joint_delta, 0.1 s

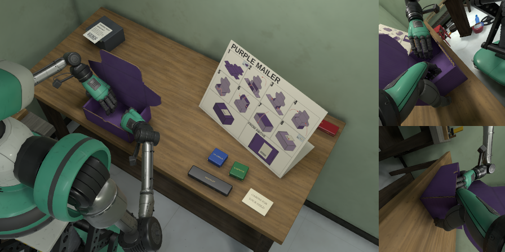R joints -2 25 -22 106 51 -43 -84, 439 -83 827, 60 5 -80, 6 99 10, 38, tips 15 21 125, 21 75 126, 4 74 125, -12 71 122, -28 73 109. L joints 34 20 -36 70 71 -82 -83, 458 87 817, 0 -2 -100, 22 98 -2, 62, tips 15 -9 125, 21 -86 125, 4 -86 125, -13 -86 122, -27 -88 109. Torso joints 346. Base. Camera -241 -602 2103, 50 22 -84, 41 -91 0

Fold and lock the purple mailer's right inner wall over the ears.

R500501503508495496507499t500500500i500498500m500501500r500500500l500500500 L501497493493492501500502t500500500i501500500m501497502r500500500l500500500 B500500500
